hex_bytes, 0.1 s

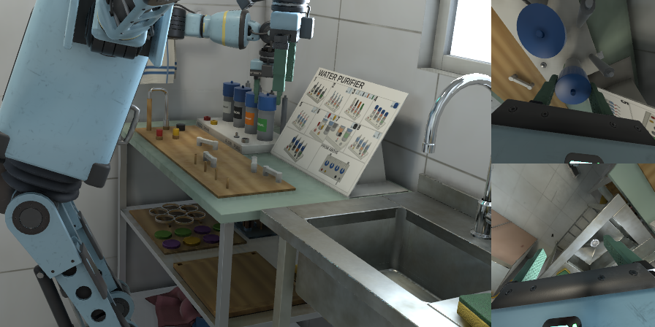R 80 190 1192, 0 100 0, 19 0 98, 110. L 91 387 2013, 1 100 1, 97 -1 -24, 58. Base. Camera 543, 2 28 96, 100 -6 0

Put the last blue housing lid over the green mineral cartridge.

8008008008008008000008018048037FD814AA7911800800800
